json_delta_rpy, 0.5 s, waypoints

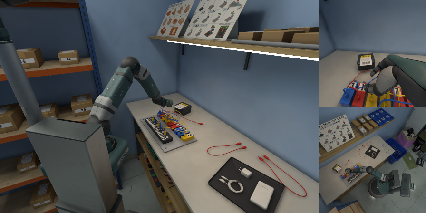R 711 -164 155, 57 35 -74, 51 -86 -1, 16, tips 15 25 124, 15 68 126, 6 44 75. Base. Camera -438 -438 742, 86 25 -45, 26 -96 -3

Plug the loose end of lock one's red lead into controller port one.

{"arm": {"position": {"x": 10.0, "y": -117.2, "z": -1.9}, "rotation": {"roll": -24.1, "pitch": 15.3, "yaw": 11.8}, "thumb": {"thumb_x": 0.2, "thumb_y": -0.3, "thumb_z": 0.0}, "index": {"index_x": -0.1, "index_y": 0.4, "index_z": 0.0}, "middle": {"middle_x": -0.1, "middle_y": -0.1, "middle_z": -0.2}}}
